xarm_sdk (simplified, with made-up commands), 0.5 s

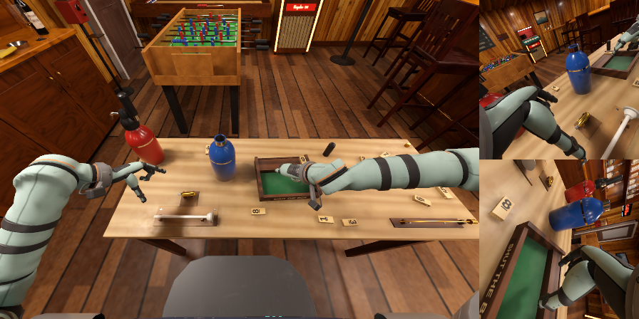R 434 -172 88, 36 -23 -91, 52 85 -1, 42, tips 12 2 105, 12 76 105, 5 37 62. L 364 257 153, -13 -40 -91, -96 30 0, 61, tips 13 11 103, 13 -89 104, 5 -37 62. Base. Head 0 46. Camera 136 0 581, 60 0 -80, 0 -100 0
right.set_servo_cartesian([434.2, -171.5, 87.7, -179.6, 24.9, 148.6])
right.set_gripper_position(443)
right.move_thumb(12.5, 2.0, 104.6)
right.move_index(12.4, 76.5, 105.2)
right.move_middle(5.4, 36.7, 61.8)
left.set_servo_cartesian([364.3, 256.6, 153.4, 179.9, -24.9, -107.1])
left.set_gripper_position(640)
left.move_thumb(12.7, 10.6, 103.2)
left.move_index(13.3, -88.8, 103.9)
left.move_middle(5.3, -36.6, 62.4)
base.move(0.0, 0.0, 0.0)
head.move(-0.1, 45.9)

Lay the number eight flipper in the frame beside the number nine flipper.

right.set_servo_cartesian([338.4, -76.2, 56.6, -179.9, 24.4, 180.8])
right.set_gripper_position(442)
right.move_thumb(12.6, 1.6, 104.5)
right.move_index(12.4, 76.7, 105.2)
right.move_middle(5.4, 36.7, 61.3)
left.set_servo_cartesian([364.6, 257.0, 153.0, 179.9, -25.0, -107.1])
left.set_gripper_position(637)
left.move_thumb(12.7, 10.2, 103.3)
left.move_index(13.7, -89.0, 104.3)
left.move_middle(5.3, -36.7, 62.5)
base.move(0.1, 0.1, 0.0)
head.move(-0.2, 45.9)
